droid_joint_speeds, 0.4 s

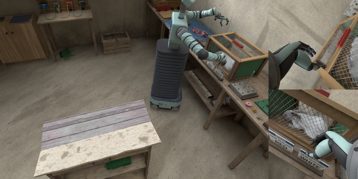R joints 52 72 -69 98 106 -33 17, 485 -240 123, -15 34 -93, 91 41 1, 24, tips 13 21 104, 17 58 105, 4 58 105. L joints 66 51 -36 122 76 -117 102, 512 148 395, 37 -1 -93, -93 1 -37, 33, tips 12 -16 104, 18 -62 105, 3 -62 105. Torso joints 346. Base. Camera -207 -1859 1241, -11 70 -71, 99 15 0

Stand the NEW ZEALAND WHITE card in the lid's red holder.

[-0.07, -0.24, -0.06, -0.27, -0.01, -0.04, -0.06, 0.78, 0.001, 0.009, -0.001, 0.000, -0.006, -0.001, -0.001, -0.004, 0.000, 0.00, 0.00, 0.00, 0.00, 0.00, 0.00, 0.00, 0.59, 0.000, 0.000, 0.000, 0.000, 0.000, 0.000, 0.000, 0.000, 0.000, 0.000, 0.000, 0.000, 0.000]
